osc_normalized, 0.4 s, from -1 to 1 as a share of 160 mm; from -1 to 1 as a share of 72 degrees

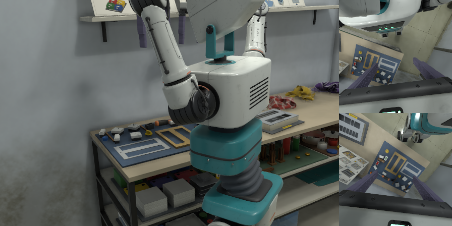R 376 -333 481, 5 7 -100, 9 99 7, 128. L 303 37 518, 0 0 -100, 0 100 0, 128. Base. Camera -398 989 634, 54 -78 -31, -83 -56 -4

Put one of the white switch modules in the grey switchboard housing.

[-0.167, -0.292, -0.133, 0.113, -0.037, -0.067, -1.00, 0.000, 0.000, 0.000, 0.000, 0.000, 0.000, -1.00, 0.000, 0.000, 0.000]
